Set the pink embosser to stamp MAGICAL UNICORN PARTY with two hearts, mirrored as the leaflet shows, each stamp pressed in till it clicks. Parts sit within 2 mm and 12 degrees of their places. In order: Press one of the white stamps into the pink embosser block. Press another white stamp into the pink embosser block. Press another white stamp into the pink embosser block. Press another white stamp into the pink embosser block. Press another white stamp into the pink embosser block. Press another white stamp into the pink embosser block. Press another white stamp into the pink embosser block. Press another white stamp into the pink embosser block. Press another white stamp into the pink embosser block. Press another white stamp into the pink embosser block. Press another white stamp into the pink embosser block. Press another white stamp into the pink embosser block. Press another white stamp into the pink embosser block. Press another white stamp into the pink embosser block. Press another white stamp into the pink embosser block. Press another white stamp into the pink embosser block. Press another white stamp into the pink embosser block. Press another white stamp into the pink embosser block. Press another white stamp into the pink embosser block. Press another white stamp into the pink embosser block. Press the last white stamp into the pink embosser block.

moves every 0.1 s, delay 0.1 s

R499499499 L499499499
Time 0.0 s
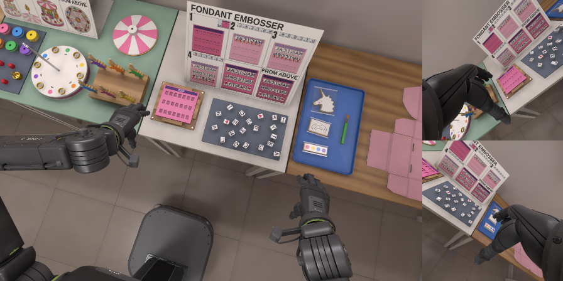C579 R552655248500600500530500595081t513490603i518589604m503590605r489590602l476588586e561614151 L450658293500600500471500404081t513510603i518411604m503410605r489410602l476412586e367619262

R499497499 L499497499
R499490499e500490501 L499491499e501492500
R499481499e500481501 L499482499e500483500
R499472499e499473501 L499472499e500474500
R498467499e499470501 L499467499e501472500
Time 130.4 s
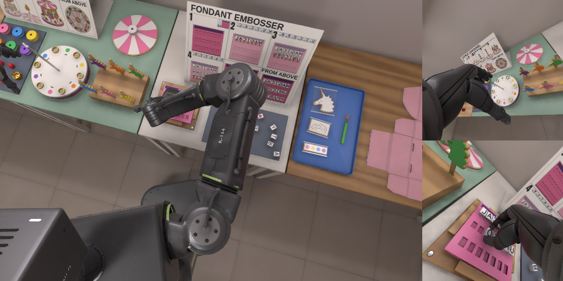C579 R461716333500600500528500596008t514525604i514553605m505538552r492535547l482535543e517630308 L376638325500600500517500401081t513510603i518411604m503410605r489410602l476412586e329597245

R501501499t501509498i501492498r500501500
R501500499t500503499i500497499
R501499499t500499500i500501500r500499500
R501498499t500499500i500501500r500499500
R501496499t500499500i500501500
R502492499500498500500
R507485497500492500500
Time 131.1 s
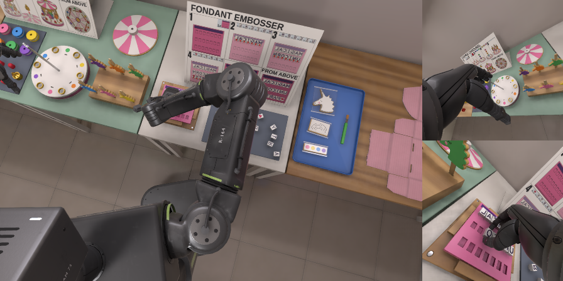C579 R461716333500600500528500596011t514523604i513555605m505538552r492535547l482535543e517630308 L376638325500600500517500401081t513510603i518411604m503410605r489410602l476412586e329597245

R514480496500482500500
R525481493500470500500t500499500i500501500m500499504r500500503l500500501e552484479
R533485491500459501500t499499500m500500505r500499503l500499504e570496465
R539490489500453501500m500500505r500499506e582508451
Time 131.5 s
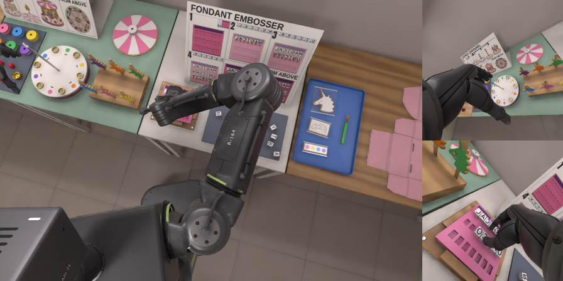C579 R466710332500600500506500600011t514523604i513555605m505538554r492535549l482535543e526626305 L376638325500600500517500401081t513510603i518411604m503410605r489410602l476412586e329597245

R540493489500450501500t499499500i499501500m500500503l501498504e578515442
R538495491501453500500m500499502l501499504e563514444
R534497492501458500500m500500502r500500502e547507452
R528498493501466501500r500500502e532502463
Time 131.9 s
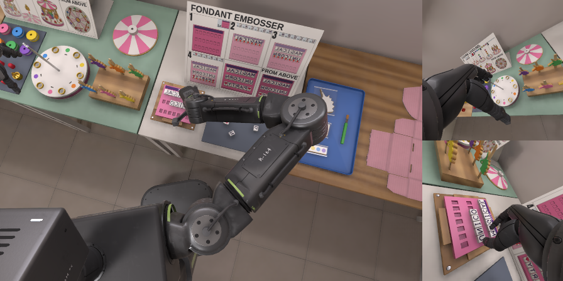C579 R478708329501600499453501588012t513522604i513556605m505537558r492534554l482533548e551629289 L376638325500600500517500401081t513510603i518411604m503410605r489410602l476412586e329597245

R522499495500472501500m500500502l500500501e521499474
R517500496500478501500m500500502e513498483
R515499497500481500500e509500487
R513499497501483500500e508499489
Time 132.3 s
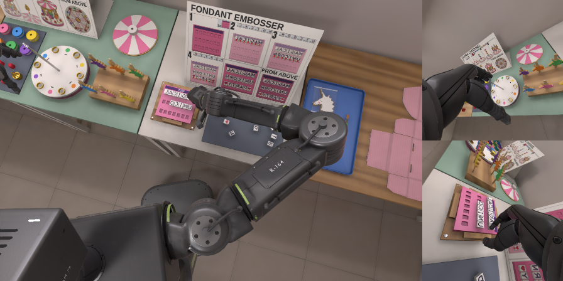C579 R486708327500600500428500569012t513522604i513557605m505537561r492534555l482533550e560629279 L376638325500600500517500401081t513510603i518411604m503410605r489410602l476412586e329597245

R512500496500484500500m500500501e506501491
R511500496500486500500e505502492
R511500496500486500500e505506491
R511500497500486500500m500499501e504503494
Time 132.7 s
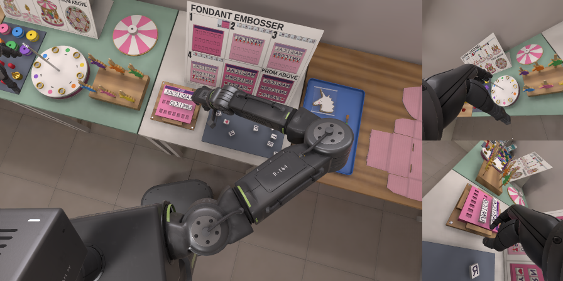C579 R490708326500600500417500555012t513522604i513557605m506537561r492534555l482533550e562629275 L376638325500600500517500401081t513510603i518411604m503410605r489410602l476412586e329597245

R512501496500484500500
R514501496500482500500
R516501495500479500500
R519502495500475500500
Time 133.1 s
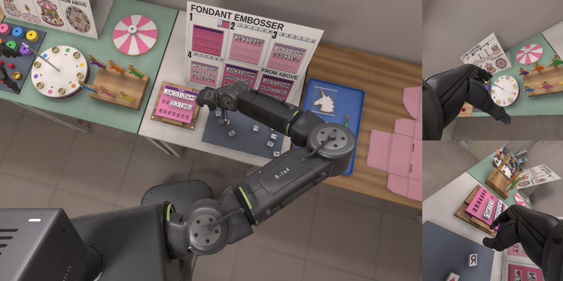C579 R494709325500600500408500539012t513522604i513557605m506536562r492534555l482533550e563630273 L376638325500600500517500401081t513510603i518411604m503410605r489410602l476412586e329597245

R522504493500471500500
R525507493500467500500
R525510493500467501500
R518511495500475501500
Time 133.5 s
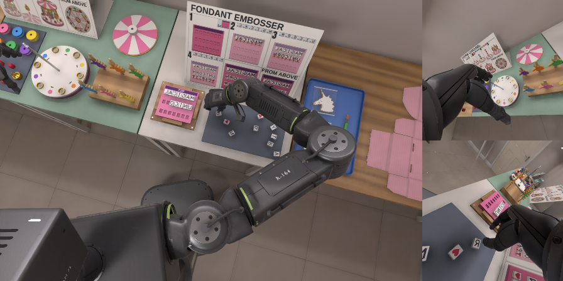C579 R502710323500600500400500507012t513522604i513557605m506536562r492534555l482533550e564632272 L376638325500600500517500401081t513510603i518411604m503410605r489410602l476412586e329597245

R510511497
hold
hold
R499501498
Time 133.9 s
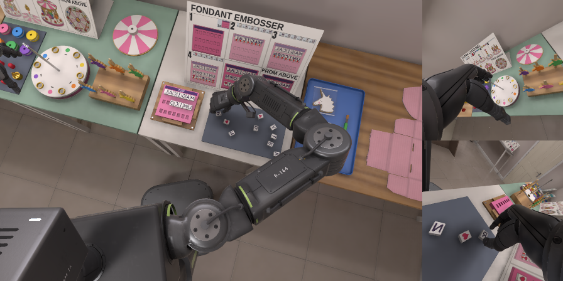C579 R505714323499600500400499490012t513522604i513557605m506536562r492534555l482533550e563634273 L376638325500600500517500401081t513510603i518411604m503410605r489410602l476412586e329597245

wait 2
R500499499
hold
R500500499
R499504499501499499500
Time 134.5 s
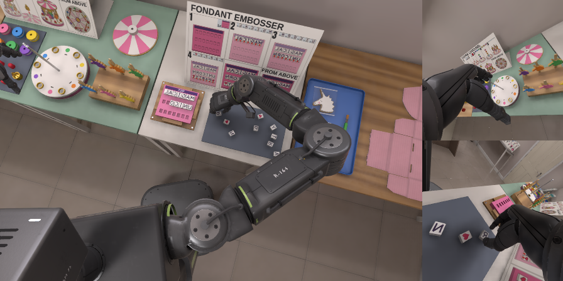C579 R505714323500600500400500490012t513522604i513557605m506536562r492534555l482533550e563634273 L376638325500600500517500401081t513510603i518411604m503410605r489410602l476412586e329597245

R499508499501498499500
R499511500
R500511500
R500508500
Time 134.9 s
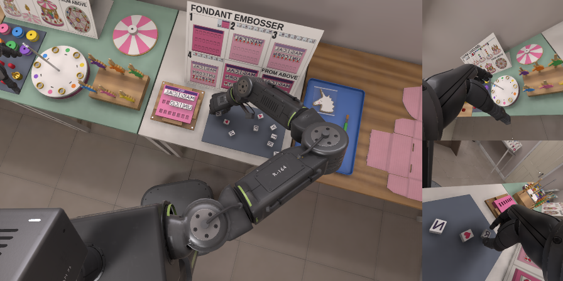C579 R505717323500600500401500489012t513522604i513557605m506536562r492534555l482533550e562635274 L376638325500600500517500401081t513510603i518411604m503410605r489410602l476412586e329597245

R500505499
hold
R499501499
R499500499
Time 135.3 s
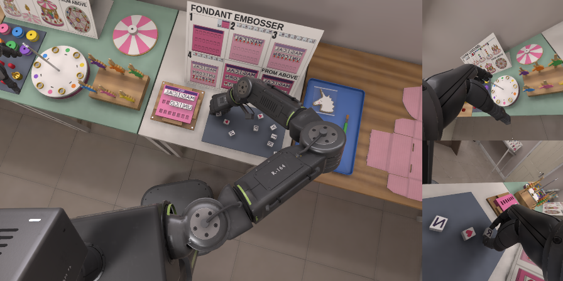C579 R505719323500600500401500489012t513522604i513557605m506536562r492534555l482533550e562636275 L376638325500600500517500401081t513510603i518411604m503410605r489410602l476412586e329597245

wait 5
R499499499
hold
hold
Rt499504500i500496500
hold
hold
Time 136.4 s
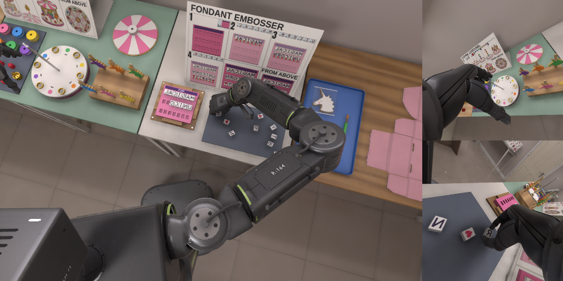C579 R505719323500600500401500489010t513523604i513555605m506536562r492534555l482533550e561636275 L376638325500600500517500401081t513510603i518411604m503410605r489410602l476412586e329597245

Rt501500500i500499500
Rt501505499i501495499m500500499r500500499
Rt502510497i502490497m500500497r500500497l500500498
Rt501513496i502488496l501500498
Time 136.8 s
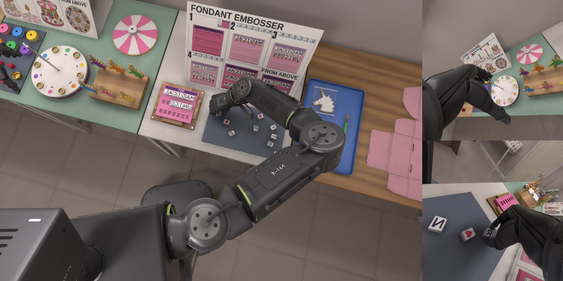C579 R505719323500600500401500489008t513524604i513554605m506536562r492534555l482533550e561636275 L376638325500600500517500401081t513510603i518411604m503410605r489410602l476412586e329597245

Rm500500497
R500498499i502488496m500500497r500500498l501500498
R500495499r500500498
R499489499500501500500m500500497r500500498l500500498
R498481499500502500500
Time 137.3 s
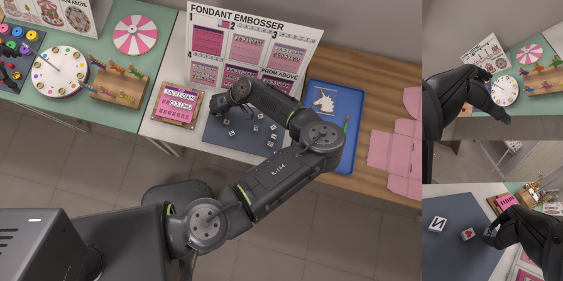C579 R505718323500600500401500489007t513526604i514553605m506536558r492534551l483533547e562636275 L376638325500600500517500401081t513510603i518411604m503410605r489410602l476412586e329597245

R492476500500508500500m500500497r500500498l500500498e504490495
R484475502500518500500e504489495
R476478504500527500500e503490496
R473483505500530500500m500501499r500501498l500501499e502492498
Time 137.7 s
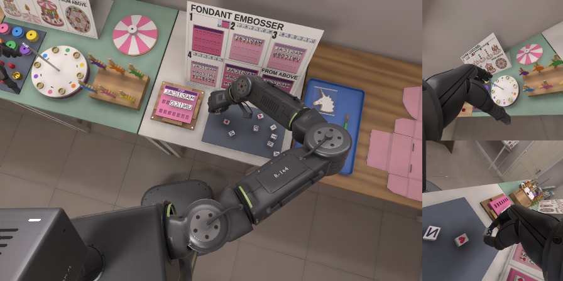C579 R503712323501600500400501497007t513526604i514553605m506536554r492534549l482533545e563633273 L376638325500600500517500401081t513510603i518411604m503410605r489410602l476412586e329597245

R474488505500529500500e499492503
R477491504501527501500
R479494504501524501500
R481495503501522501500i501488496m500501499r499501499l500501499
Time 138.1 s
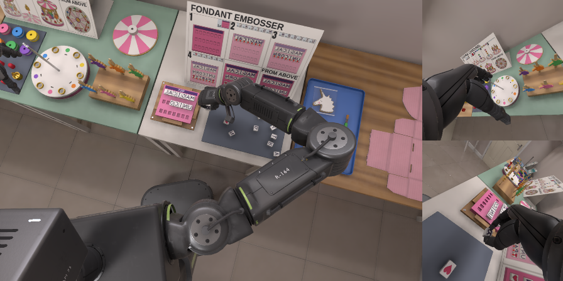C579 R495707325502600500404502530007t513526604i514553605m506537553r492534548l482534544e563630273 L376638325500600500517500401081t513510603i518411604m503410605r489410602l476412586e329597245

R482496502500520501500
R483496502500519501500
R483497502500519501500
R482497503500520500500
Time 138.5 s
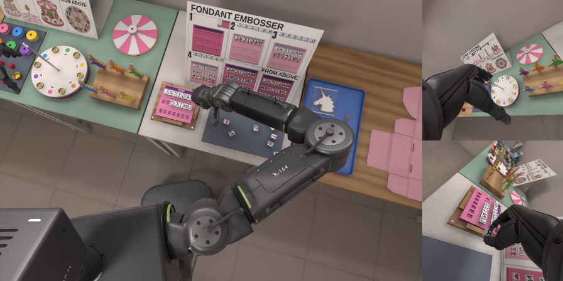C579 R489706326501600500414501551008t513526604i513553605m506538553r491535547l482535543e562629275 L376638325500600500517500401081t513510603i518411604m503410605r489410602l476412586e329597245

R481498504500522500500
R479498504501524500500
R476498505501527500500
R473498506501531501500
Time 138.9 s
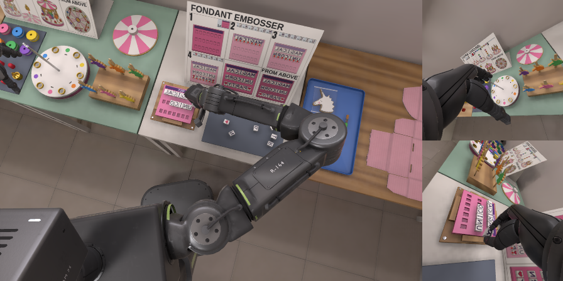C579 R483706328501600499429501570008t513526604i513553605m506538553r491535547l482535543e559631279 L376638325500600500517500401081t513510603i518411604m503410605r489410602l476412586e329597245

R469499507501535501500e471514532
R465500507501540501500e460516539
R462501508501544500500e449518544
R460503508501546500500e438516546
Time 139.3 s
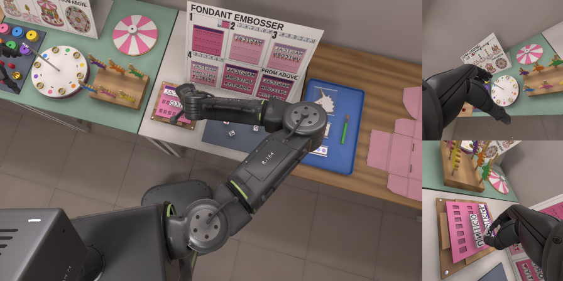C579 R473706330501600499460501592008t513526604i513553605m506538553r491535547l482535543e551636288 L376638325500600500517500401081t513510603i518411604m503410605r489410602l476412586e329597245

R462505508501543500500e433505544
R467506505501537500500e432485540
R477508504501528499500e440477531
R486510503501519499500e455482520
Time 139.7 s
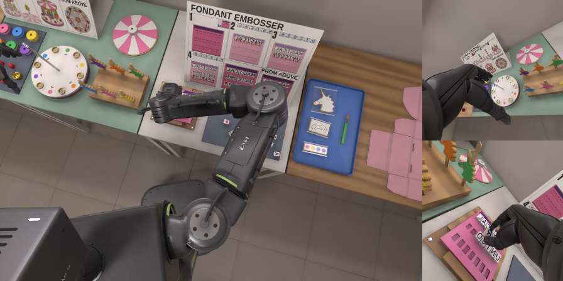C579 R460707333500600499508501600008t513526604i513553605m506538553r491535547l482535543e531638302 L376638325500600500517500401081t513510603i518411604m503410605r489410602l476412586e329597245

R493511502501511499500e471491511
R497510500e482496506
R499507499500502500500e488496504
hold
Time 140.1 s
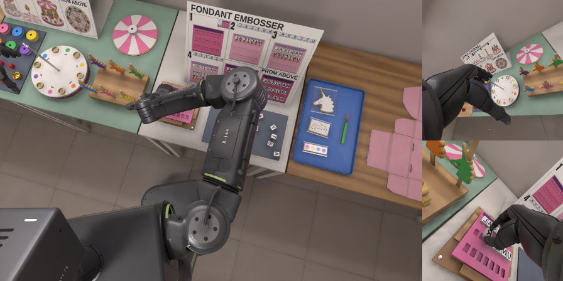C579 R456711334501600501525499597008t513526604i513553605m506538553r491535547l482535543e518633308 L376638325500600500517500401081t513510603i518411604m503410605r489410602l476412586e329596245

hold
R501499499
hold
hold
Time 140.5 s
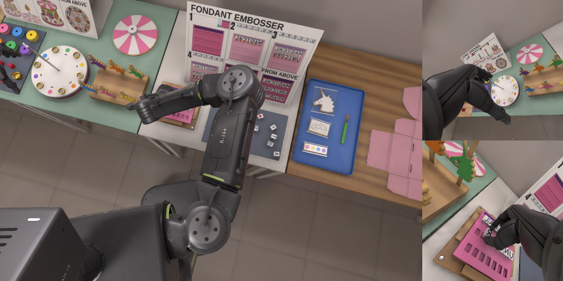C579 R456712334501600500526499597008t513526604i513553605m506538553r491535547l482535543e517632308 L376638325500600500517500401081t513510603i518411604m503410605r489410602l476412586e329597245

hold
hold
R501500500
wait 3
R501499499
hold
hold
R501502499
R502505499e497498501
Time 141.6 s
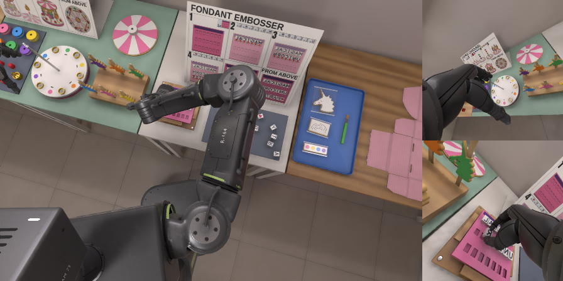C579 R456712334501600500526500597008t513526604i513553605m506538553r491535547l482535543e517632308 L376638325500600500517500401081t513510603i518411604m503410605r489410602l476412586e329597245

R502507499e493496502
R501508499e494496502
R501508499e493498502
R500508499e496503501
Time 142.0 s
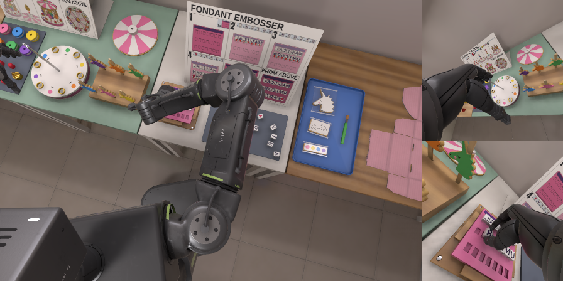C579 R457714334500600500526499597008t513526604i513553605m506538553r491535547l482535543e516631308 L376638325500600500517500401081t513510603i518411604m503410605r489410602l476412586e329597245

R501506499e496502501
R501505499e500504500
Re500502500
hold
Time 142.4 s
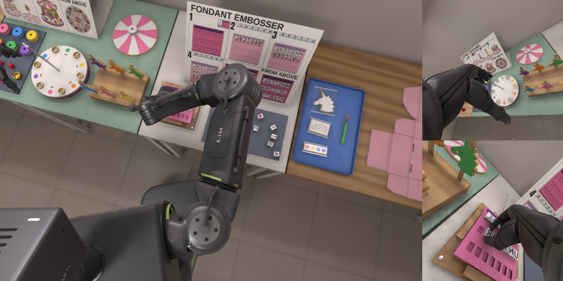C579 R457716334500600500525499597008t513526604i513553605m506538553r491535547l482535543e515632309 L376638325500600500517500401081t513510603i518411604m503410605r489410602l476412586e329597245

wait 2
Rt501509498i501491498r500501500
R501500499t500503499i500497499
R501499499t500499500i500501500r500499500
R501498499t500499500i500501500r500499500
R501496499t500499500i500501500
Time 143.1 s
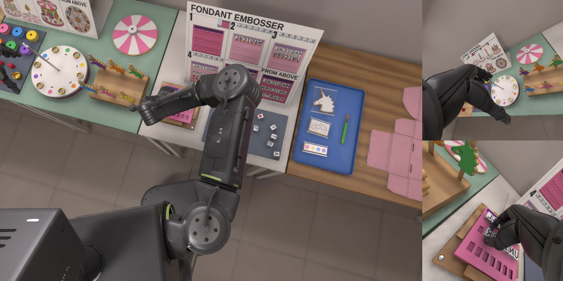C579 R457716334500600500525500597010t513524604i513554605m506538552r492535547l482535543e515632309 L376638325500600500517500401081t513510603i518411604m503410605r489410602l476412586e329597245

R502492499500499500500
R507484496499493500500
R514477492499485499500
R526477486499472497500t500499500i500501500m500499504r500499502l500500502e542474485
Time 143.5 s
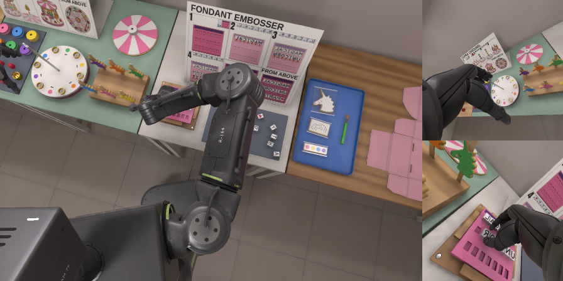C579 R458713333501600500522500598011t513524604i513555605m506538552r492535547l482535543e516631308 L376638325500600500517500401081t513510603i518411604m503410605r489410602l476412586e329597245

R535481480500462496500m500498506r500499505l500499503e558479475
R541487476500455495500t500498500i500502500m500499507l500499505e572495462
R543491475501452495500m500500504e580509449
R543494476502452495500m499501503r500500502e577514441
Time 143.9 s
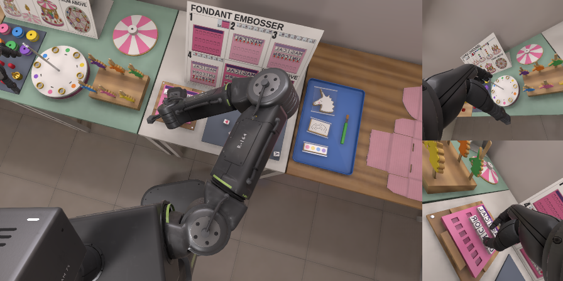C579 R469707328505600501480500598012t513522604i513557605m506536559r492534552l482534547e534624302 L376638325500600500517500401081t513510603i518411604m503410605r489410602l476412586e329597245

R542495477502454496500m499500502r500500502l500500501e566514436
R536497480503460497500l500500501e553512440
R530498483503466498500m500500502r500500502e538510449
R526499486502472498500r500500502e527506459
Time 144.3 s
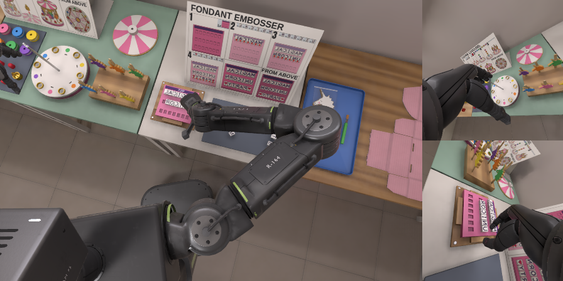C579 R482706321508599507435500576013t513522604i513557605m505537561r492534554l482534549e557629282 L376638325500600500517500401081t513510603i518411604m503410605r489410602l476412586e329597245

R522499488502476498500l501500501e520502467
R520499490502479498500e515503471
R518500490502481499500
R517500491502482499500l500499501
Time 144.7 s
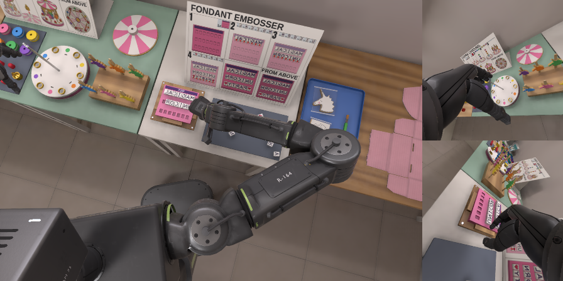C579 R490706317508599512415500553013t513522604i513557605m505537562r492534555l482534550e566631267 L376638325500600500517500401081t513510603i518411604m503410605r489410602l476412586e329597245

R516500491502483499500
R515500491502483499500
R515500491501483499500
R515501491501483499500
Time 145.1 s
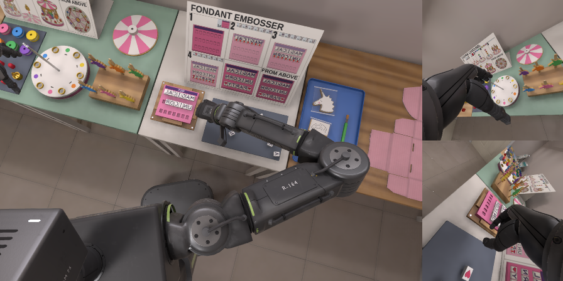C579 R495706315506599515407500537013t513522604i513557605m505537562r492534555l482533550e569631262 L376638325500600500517500401081t513510603i518411604m503410605r489410602l476412586e329597245

R517501491502482499500
R518501490502480499500
R520501489503479500500
R521502488503476500500
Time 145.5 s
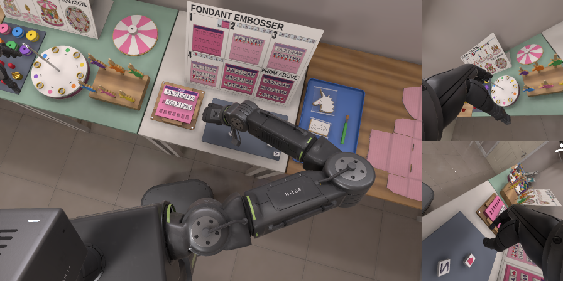C579 R501706312504598518401500517013t513522604i513557605m505537562r492534555l482533550e570631257 L376638325500600500517500401081t513510603i518411604m503410605r489410602l476412586e329597245

R524503487503474500500
R527505485503470500500
R529507484504467500500
R530511483504466501500
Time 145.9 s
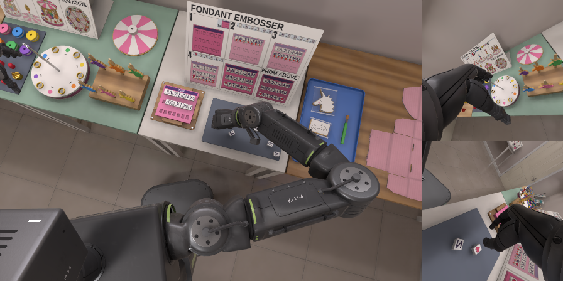C579 R509708308497598522401500487013t513522604i513557605m505537562r492534555l482533550e572631251 L376638325500600500517500401081t513510603i518411604m503410605r489410602l476412586e329597245

R529515484503468501500
R521516488502477501500
R512514494501487500500
hold
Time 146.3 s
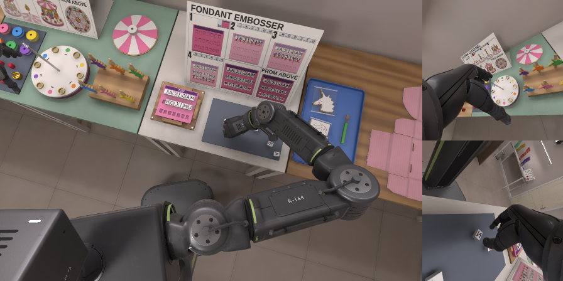C579 R517712303488597523410499456013t513522604i513557605m505537562r492534555l482533550e572632250 L376638325500600500517500401081t513510603i518411604m503410605r489410602l476412586e329597245

hold
hold
R499500498
hold
hold
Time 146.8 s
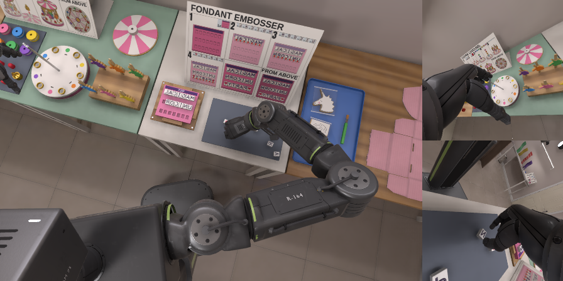C579 R518714303488597523411500453013t513522604i513557605m505537562r492534555l482533550e572632252 L376638325500600500517500401081t513510603i518411604m503410605r489410602l476412586e329597245

R499504499
R499509499500499500500
R499512498
R500512499
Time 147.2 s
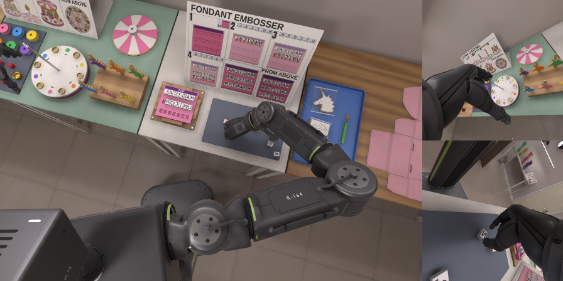C579 R517715303488597523412500453013t513522604i513557605m505537562r492534555l482533550e572632253 L376638325500600500517500401081t513510603i518411604m503410605r489410602l476412586e329597245

R500509499
R500506499
hold
hold
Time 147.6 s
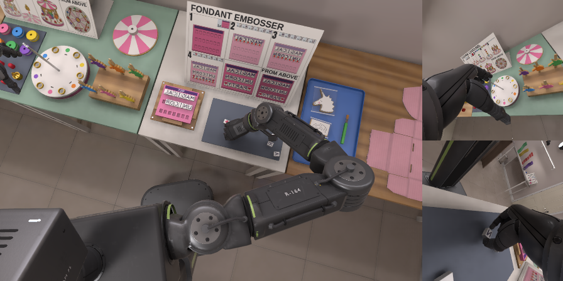C579 R517719303488597523412500453013t513522604i513557605m505537562r492534555l482533550e571632255 L376638325500600500517500401081t513510603i518411604m503410605r489410602l476412586e329597245

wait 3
R499499499
R498499499
hold
hold
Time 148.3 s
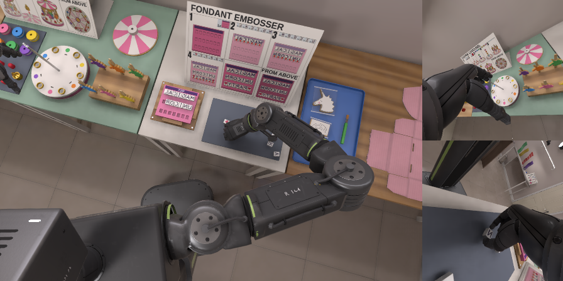C579 R517719303488597523412500453013t513522604i513557605m505537562r492534555l482533550e571632255 L376638325500600500517500401081t513510603i518411604m503410605r489410602l476412586e329597245

hold
Rt500501500i500499500
Rt500503500i500496500
hold
Rt500503500i500496500
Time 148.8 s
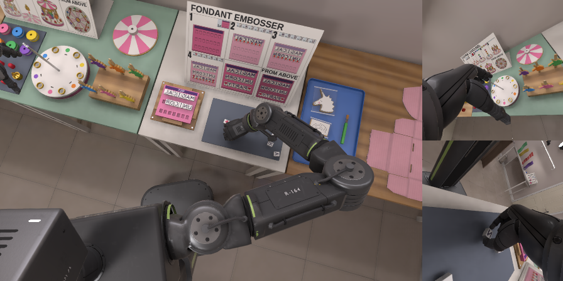C579 R517719303488597523412500453012t513522604i513557605m505537562r492534555l482533550e571632255 L376638325500600500517500401081t513510603i518411604m503410605r489410602l476412586e329597245

Rt500503500i500496500
Rt500502500
Rt500507498i501493498m500500498r500500498l500500498
Rt501512497i502488496m500500497l501500498
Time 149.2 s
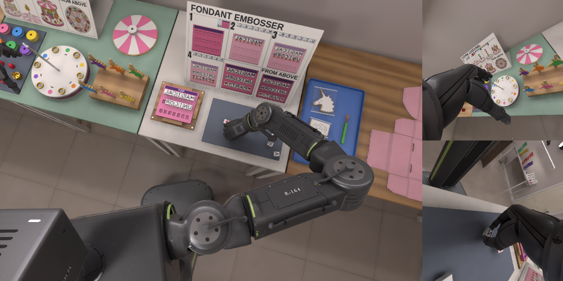C579 R517719303488597523412500453009t513524604i513554606m505537562r492534555l482533550e571632255 L376638325500600500517500401081t513510603i518411604m503410605r489410602l476412586e329597245

Rr500500497
R500497499t501513496i502488496m500500497l501501498
R499492499r500500498
R498483500m500500497r500500498l500500498
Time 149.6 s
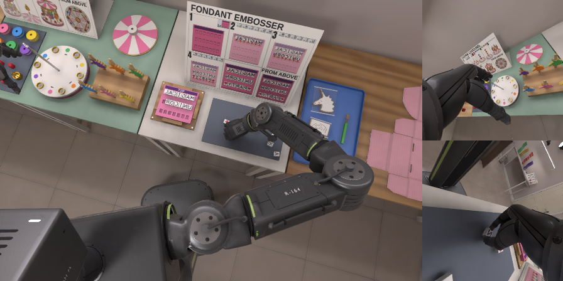C579 R517719303488597523412500453007t513525604i513553605m505537559r492534553l483533548e571632255 L376638325500600500517500401081t513510603i518411604m503410605r489410602l476412586e329597245

R493475502500498500500r500500498l500500498
R478469510500492500500
R460468518500485500500m500500498r500500498l500500498
R445473527500480500500
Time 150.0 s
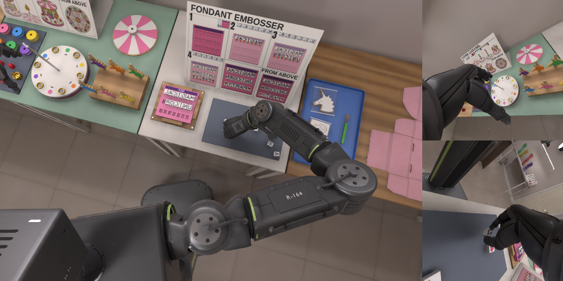C579 R515712304487597522413500451007t513525604i513553605m505537556r492533551l482533546e571631254 L376638325500600500517500401081t513510603i518411604m503410605r489410602l476412586e329597245

R438479531500477500500
R435486533500476500500m500500498r500501498l500501499
R434490532500476500500
R433494532500476500500
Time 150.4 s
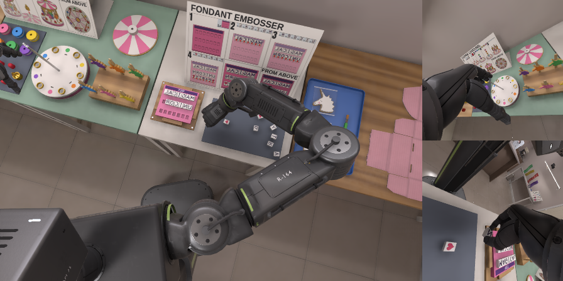C579 R496705314483597518428500431007t513525604i513553605m505537555r492534549l482533544e563630274 L376638325500600500517500401081t513510603i518411604m503410605r489410602l476412586e329597245

R433497532501476501500e437503564
R433501532501476501500m500501499r500501499l500501499e429506559
R434505532501476501500e426509550
R438509530501478500500e424514541
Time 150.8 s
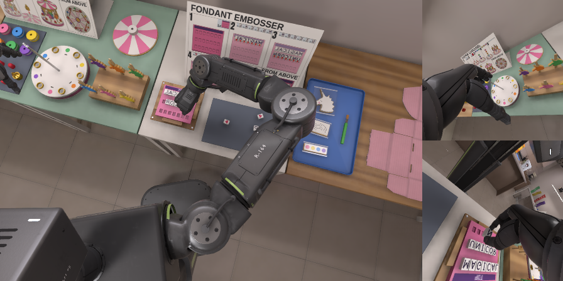C579 R474704324478597512450499414007t513525604i513553605m505537553r492534548l482534544e543631296 L376638325500600500517500401081t513510603i518411604m503410605r489410602l476412586e329596245

R446513526501481500500e428517531
R460516518501486500500
R476518511501491500500
R490515505
